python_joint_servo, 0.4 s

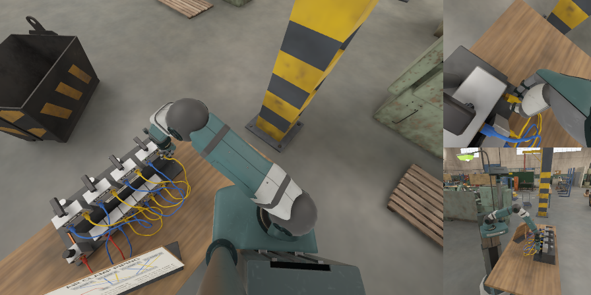R joints -58 60 87 29 105, 347 507 996, -37 50 -78, 57 -54 -62, 4, tips 11 38 123, 21 60 125, 4 55 125. Torso joints 880. Base. Head 3 63. Camera 3 176 1812, 45 2 -89, 5 -100 0
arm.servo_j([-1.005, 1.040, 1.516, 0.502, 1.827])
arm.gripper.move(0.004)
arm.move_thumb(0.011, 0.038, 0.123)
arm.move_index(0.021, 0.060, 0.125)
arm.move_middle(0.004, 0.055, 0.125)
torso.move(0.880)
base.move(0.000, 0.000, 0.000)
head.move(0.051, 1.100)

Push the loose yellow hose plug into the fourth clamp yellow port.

arm.servo_j([-1.006, 1.049, 1.495, 0.513, 1.827])
arm.gripper.move(0.000)
arm.move_thumb(0.017, 0.057, 0.115)
arm.move_index(0.020, 0.045, 0.120)
arm.move_middle(0.005, 0.047, 0.122)
